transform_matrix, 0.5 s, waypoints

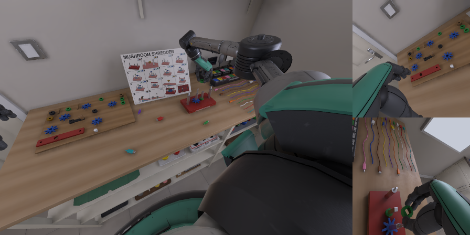R 482 -550 177, 0 1 -100, -73 -68 -1, 19, tips 15 29 124, 24 64 125, 6 63 125, -10 43 56, -22 41 51. L 487 190 279, 0 0 -100, -100 0 0, 96, tips 15 12 123, 21 -106 124, 4 -106 125, -13 -107 122, -28 -104 102. Base. Head -37 46. Camera 79 -48 529, 53 -42 -74, -60 -80 2
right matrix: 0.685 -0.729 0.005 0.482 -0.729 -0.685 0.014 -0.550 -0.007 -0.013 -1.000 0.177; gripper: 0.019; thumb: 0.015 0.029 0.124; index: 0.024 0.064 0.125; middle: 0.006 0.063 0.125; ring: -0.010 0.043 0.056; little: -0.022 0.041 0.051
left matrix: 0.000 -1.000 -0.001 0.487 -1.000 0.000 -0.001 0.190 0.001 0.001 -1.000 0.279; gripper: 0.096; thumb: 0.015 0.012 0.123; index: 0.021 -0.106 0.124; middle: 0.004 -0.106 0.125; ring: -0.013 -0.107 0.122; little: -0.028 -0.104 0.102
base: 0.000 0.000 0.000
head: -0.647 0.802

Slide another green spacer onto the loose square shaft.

right matrix: 0.518 -0.855 0.002 0.478 -0.855 -0.518 0.016 -0.521 -0.013 -0.010 -1.000 0.157; gripper: 0.004; thumb: 0.016 0.037 0.122; index: 0.023 0.058 0.124; middle: 0.006 0.060 0.124; ring: -0.010 0.044 0.055; little: -0.021 0.041 0.051
left matrix: 0.000 -1.000 0.000 0.486 -1.000 0.000 0.000 0.189 0.000 0.000 -1.000 0.279
head: -0.649 0.800
